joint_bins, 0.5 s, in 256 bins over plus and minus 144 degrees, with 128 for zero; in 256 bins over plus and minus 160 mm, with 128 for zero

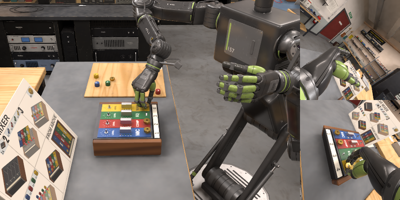R joints 94 49 -108 124 47 -61 75, 449 -133 92, -2 1 -100, 97 25 -1, 16, tips 14 29 124, 24 61 126, 6 61 125, -10 42 56, -22 42 51. L joints 21 27 19 138 43 -61 91, 469 255 419, 63 -77 9, -76 -64 -13, 96, tips 15 12 123, 21 -106 124, 4 -106 125, -13 -107 122, -28 -104 102. Torso joints 458. Base. Camera 1007 710 782, -47 -69 -55, -83 56 2

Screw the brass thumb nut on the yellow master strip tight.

125 112 133 121 137 94 173 3 128 128 128 128 128 128 128 128 128 128 128 128 128 128 128 129 128 128 128 128 127 128 255 128 128 128 128 128 128 128 128 128 128 128 128 128 128 128 125 128 128 128
